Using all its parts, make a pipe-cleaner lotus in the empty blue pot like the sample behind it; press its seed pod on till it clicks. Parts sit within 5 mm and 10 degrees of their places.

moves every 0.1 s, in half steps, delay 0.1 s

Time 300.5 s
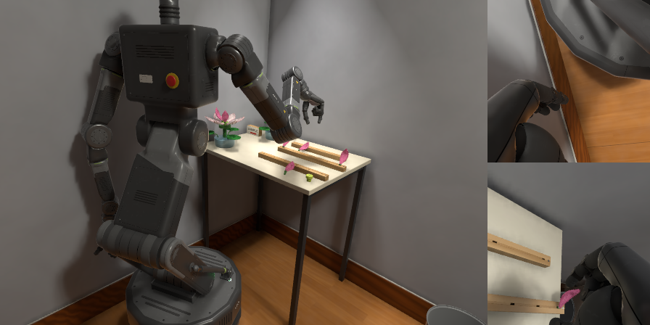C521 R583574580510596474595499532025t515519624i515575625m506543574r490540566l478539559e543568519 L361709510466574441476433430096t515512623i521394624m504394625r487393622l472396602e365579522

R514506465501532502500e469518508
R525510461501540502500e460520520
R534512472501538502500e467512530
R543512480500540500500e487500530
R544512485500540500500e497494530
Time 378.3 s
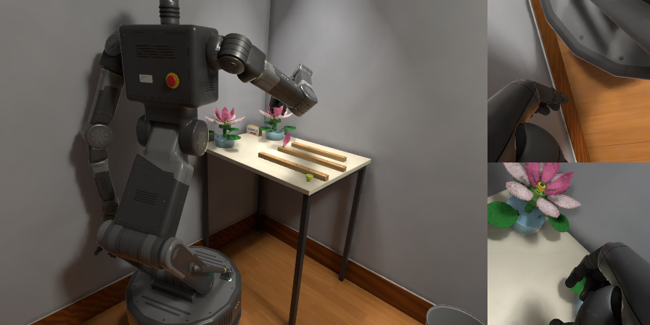C521 R549575618498600499421499562026t514518624i515575626m506543574r490540566l479539559e558544535 L361709510466574441476433430096t515512623i521394624m504394625r487393622l472396602e365579522

R568564491496522501500
R546564498497514500500
R524552502500508500500
R508538504500502500500
hold
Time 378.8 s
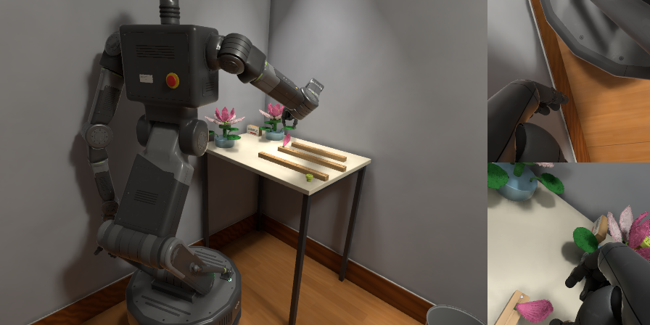C521 R562590616496600496431500572026t514518624i515575626m506543574r490540566l479539559e558547532 L361709510466574441476433430096t515512623i521394624m504394625r487393622l472396602e365579522

hold
hold
hold
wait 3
R497500502
hold
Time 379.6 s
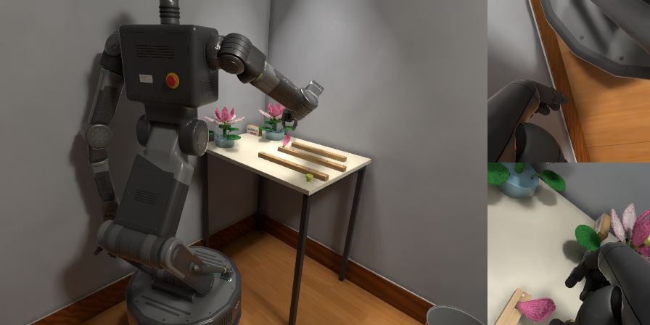C521 R562591616496600496430500572026t514518624i515575626m506543574r490540566l479539559e558547532 L361709510466574441476433430096t515512623i521394624m504394625r487393622l472396602e365579522

hold
hold
R500512503
R500528503500502500500
R500542500
R500546500498502501500
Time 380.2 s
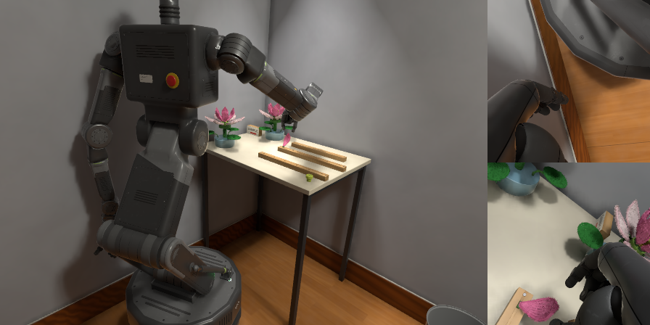C521 R562595617496600496431500572026t514518624i515575626m506543574r490540566l479539559e557548532 L361709510466574441476433430096t515512623i521394624m504394625r487393622l472396602e365579522

R498542501
R498532501
R500518500
hold
hold
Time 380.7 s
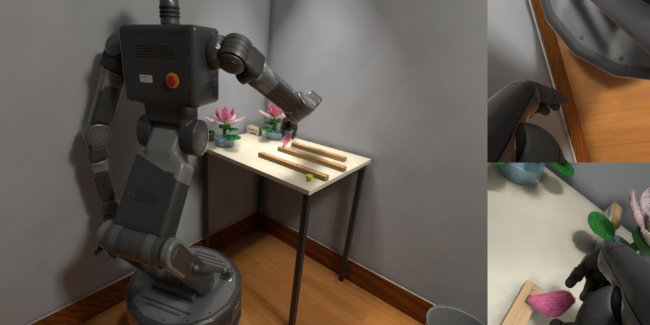C521 R562603616496600496431500573026t514518624i515575626m506543574r490540566l479539559e555551533 L361709510466574441476433430096t515512623i521394624m504394625r487393622l472396602e365579522

hold
Rt500505500i500494500
hold
Ri500494500
Rt500504500i500494500
Rt500504500i500494500
Rt500504500i500494500
